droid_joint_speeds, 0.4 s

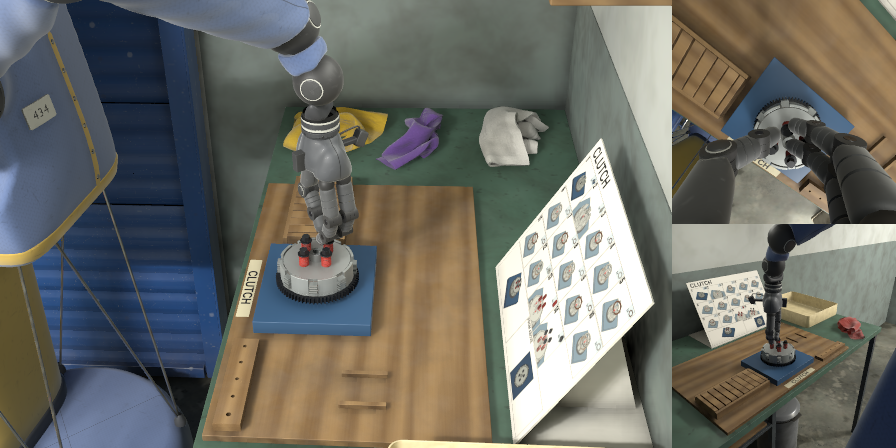R joints 133 22 -130 118 -53 24 -136, 666 -75 935, 1 1 -100, 72 -69 0, 8, tips 0 -16 177, 15 15 178, -15 14 179. Torso joints 553. Base. Camera 1049 -1318 1805, -23 80 -56, 96 26 -3

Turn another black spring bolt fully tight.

[0.02, -0.03, -0.08, 0.00, 0.09, 0.00, -0.80, 1.00, 0.000, 0.010, 0.000, 0.000, -0.009, 0.000, 0.000, -0.007, -0.002, 0.002, 0.000, 0.000, 0.000]
